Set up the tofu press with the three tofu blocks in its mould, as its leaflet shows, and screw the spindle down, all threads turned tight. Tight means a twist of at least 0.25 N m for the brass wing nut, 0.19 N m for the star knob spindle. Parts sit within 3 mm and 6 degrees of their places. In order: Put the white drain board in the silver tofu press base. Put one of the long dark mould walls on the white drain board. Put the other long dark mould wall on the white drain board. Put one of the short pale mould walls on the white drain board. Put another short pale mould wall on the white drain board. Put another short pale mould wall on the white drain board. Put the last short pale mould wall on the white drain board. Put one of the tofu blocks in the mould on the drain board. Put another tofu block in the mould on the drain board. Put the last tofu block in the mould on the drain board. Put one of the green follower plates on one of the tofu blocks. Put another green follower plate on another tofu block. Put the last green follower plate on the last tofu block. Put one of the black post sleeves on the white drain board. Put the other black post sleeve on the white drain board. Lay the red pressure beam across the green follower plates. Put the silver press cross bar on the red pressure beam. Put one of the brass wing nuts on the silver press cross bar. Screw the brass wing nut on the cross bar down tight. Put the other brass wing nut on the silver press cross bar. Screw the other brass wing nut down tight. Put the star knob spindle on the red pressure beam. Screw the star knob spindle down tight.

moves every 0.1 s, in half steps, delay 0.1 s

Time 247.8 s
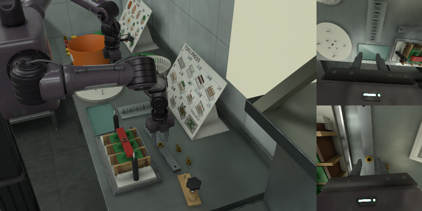C536 R497744525500600500591500542044e482627469 L445697593500600499535500406040e383601622

R500524496
R500524496
R498520496
R498514496
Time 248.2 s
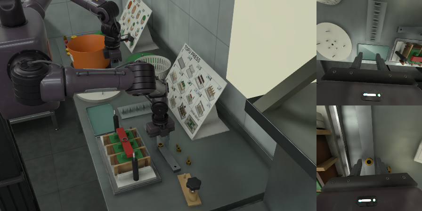C536 R497750524500600500591500542044e481632469 L446697593500600499535500406040e383601622

hold
hold
R499498498500500500475
hold
